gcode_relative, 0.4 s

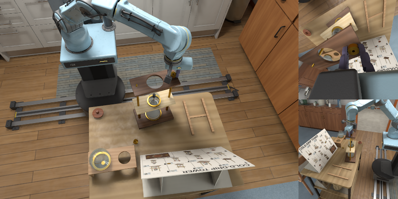R 510 444 1068, 0 -1 -100, 18 98 -1, 23. Base. Camera 1002 275 1742, -49 8 -87, 15 99 0

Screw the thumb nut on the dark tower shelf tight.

G91 G1 X-5.6 Y3.0 Z-0.2 A-0.1 B-0.1 C-29.9 S15.3
